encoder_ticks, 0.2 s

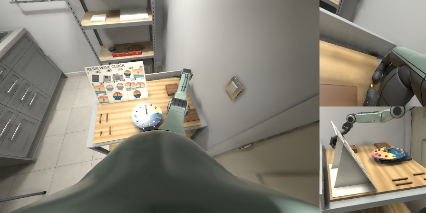R joints 19 48 39 -1 -51 1, 832 -244 13, 0 0 -100, 94 -34 0, 8, tips 22 37 129, 24 76 131, 8 52 89, -13 49 80. Torso joints 643. Base. Camera 99 -3 788, 53 -2 -85, -4 -100 0
2267,2596,2496,2040,1473,2059,8,22,37,129,24,76,131,8,52,89,-13,49,80,643,0,0,2048

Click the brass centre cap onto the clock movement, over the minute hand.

2266,2596,2497,2040,1473,2059,3,22,41,129,25,71,131,7,52,89,-13,49,79,643,0,0,2048
